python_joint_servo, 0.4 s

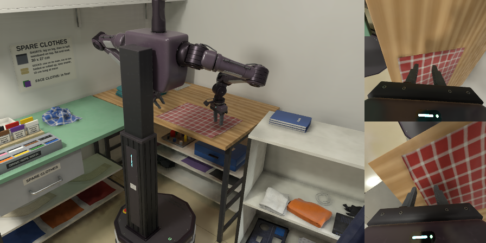R joints 65 54 -96 116 -69 -29 -12, 364 -194 870, 8 0 -100, 35 94 3, 44. L joints 56 85 -117 131 2 -33 1, 331 238 874, 49 -21 -85, 87 0 50, 35. Torso joints 821. Base. Camera -1076 -1031 1661, 71 55 -43, 62 -79 2
right.servo_j([1.129, 0.939, -1.675, 2.023, -1.204, -0.504, -0.211])
right.gripper.move(0.044)
left.servo_j([0.972, 1.486, -2.038, 2.285, 0.035, -0.581, 0.011])
left.gripper.move(0.035)
torso.move(0.821)
base.move(0.000, 0.000, 0.000)

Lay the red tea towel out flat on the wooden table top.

right.servo_j([1.128, 0.947, -1.677, 2.039, -1.205, -0.512, -0.205])
left.servo_j([0.965, 1.494, -2.044, 2.295, 0.052, -0.583, -0.005])
base.move(0.015, 0.004, -0.002)
